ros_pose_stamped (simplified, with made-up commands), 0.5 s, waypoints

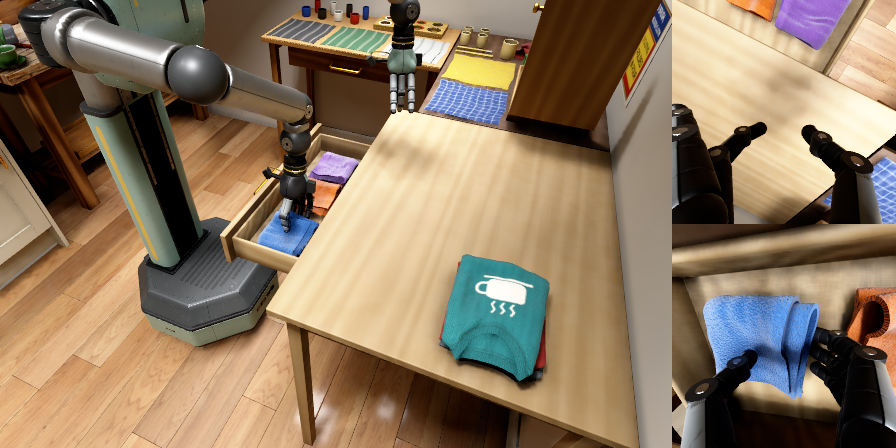R 489 -95 728, 0 -18 -98, 0 98 -18, 61, tips 0 -41 145, 23 38 147, 0 38 146, -23 39 147. L 662 254 941, 10 -18 -98, -32 92 -20, 40, tips 0 30 145, 23 -101 131, 0 -28 147, -23 -102 129. Base. Camera 905 -811 1508, -27 66 -70, 92 38 1
right_pose: {position: {x: 0.4886, y: -0.0950, z: 0.7278}, orientation: {x: 0.001, y: -0.996, z: 0.089, w: 0.003}}
right_gripper: {position: 0.0613}
right_thumb: {thumb_x: 0.0000, thumb_y: -0.0405, thumb_z: 0.1449}
right_index: {index_x: 0.0230, index_y: 0.0385, index_z: 0.1465}
right_middle: {middle_x: 0.0000, middle_y: 0.0385, middle_z: 0.1464}
right_ring: {ring_x: -0.0230, ring_y: 0.0386, ring_z: 0.1468}
left_pose: {position: {x: 0.6624, y: 0.2540, z: 0.9411}, orientation: {x: -0.169, y: 0.980, z: -0.098, w: 0.035}}
left_gripper: {position: 0.0399}
left_thumb: {thumb_x: 0.0000, thumb_y: 0.0298, thumb_z: 0.1452}
left_index: {index_x: 0.0230, index_y: -0.1006, index_z: 0.1310}
left_middle: {middle_x: 0.0000, middle_y: -0.0278, middle_z: 0.1470}
left_ring: {ring_x: -0.0230, ring_y: -0.1025, ring_z: 0.1289}
base: {forward: 0.0000, left: 0.0000, turn_left: 0.000}

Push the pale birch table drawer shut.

right_pose: {position: {x: 0.4885, y: -0.0880, z: 0.7343}, orientation: {x: 0.002, y: -0.999, z: 0.037, w: 0.003}}
right_gripper: {position: 0.0617}
right_thumb: {thumb_x: 0.0000, thumb_y: -0.0400, thumb_z: 0.1452}
right_index: {index_x: 0.0230, index_y: 0.0382, index_z: 0.1466}
right_middle: {middle_x: 0.0000, middle_y: 0.0383, middle_z: 0.1465}
right_ring: {ring_x: -0.0230, ring_y: 0.0382, ring_z: 0.1468}
left_pose: {position: {x: 0.6625, y: 0.2538, z: 0.9411}, orientation: {x: -0.169, y: 0.980, z: -0.098, w: 0.035}}
left_gripper: {position: 0.0398}
left_thumb: {thumb_x: 0.0000, thumb_y: 0.0300, thumb_z: 0.1451}
left_index: {index_x: 0.0230, index_y: -0.1030, index_z: 0.1286}
left_middle: {middle_x: 0.0000, middle_y: -0.0279, middle_z: 0.1470}
left_ring: {ring_x: -0.0230, ring_y: -0.1027, ring_z: 0.1287}
base: {forward: 0.0001, left: -0.0001, turn_left: 0.000}
